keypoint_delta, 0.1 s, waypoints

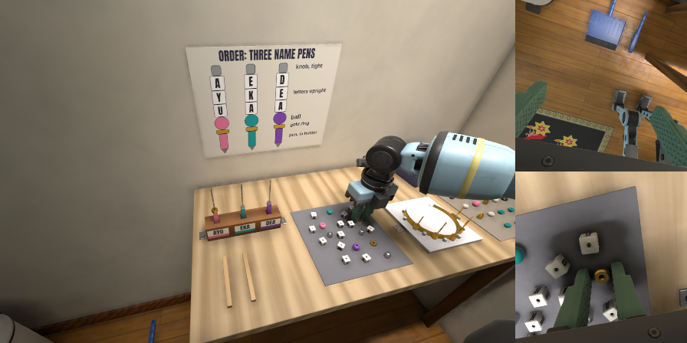R 294 451 398, 0 100 -1, 97 0 23, 23. L -471 222 128, 0 100 0, 95 0 31, 110. Base. Head -18 36. Camera 467, 0 59 81, 100 0 0

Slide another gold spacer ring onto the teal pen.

R499500498524500509479500498 B500500500 E501500
